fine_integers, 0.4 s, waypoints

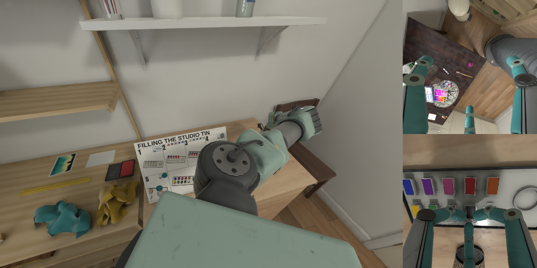R -153 -753 25, 9 -4 -99, -99 8 -10, 17, tips 0 -16 131, 14 7 131, -15 7 132. L 397 389 466, 0 0 -100, 0 -100 0, 142, tips 0 82 147, 71 -41 147, -71 -41 147. Base. Head -74 42. Camera 43 -82 682, 20 -71 -67, -96 -27 0
-15310,-75315,2549,-20933,22790,-1418,1671,0,-1636,13104,1435,700,13142,-1540,661,13152,39745,38930,46595,-31415,5,30,14210,0,8201,14657,7109,-4104,14653,-7109,-4102,14653,0,0,0,-12997,7337

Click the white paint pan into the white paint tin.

-15364,-75307,2747,-20934,22780,-1411,1491,0,-1631,13163,1344,753,13179,-1332,723,13123,39757,38890,46621,-31427,1,33,14210,0,8202,14656,7109,-4104,14653,-7109,-4102,14653,8,10,2,-12994,7337
